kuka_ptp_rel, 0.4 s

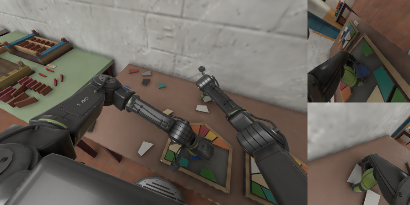R joints 60 4 -63 45 12 -82 112, 666 -142 21, 23 9 -97, 40 -92 0, 51, tips 15 2 125, 15 91 126, 7 43 74, -10 40 66, -22 39 60. L joints 69 14 -105 111 41 -45 13, 311 -111 28, 24 -3 -97, 10 99 0, 28, tips 15 -17 124, 15 -75 125, 6 -45 63, -10 -43 56, -22 -41 51. Torso joints 463. Base. Camera 96 23 605, 58 19 -79, 31 -95 0

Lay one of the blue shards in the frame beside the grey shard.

R: PTP_REL {A1 -0.24, A2 -0.27, A3 -0.04, A4 -0.70, A5 -0.21, A6 0.62, A7 0.15}
R: GRIP(50.5)
L: GRIP(12.9)
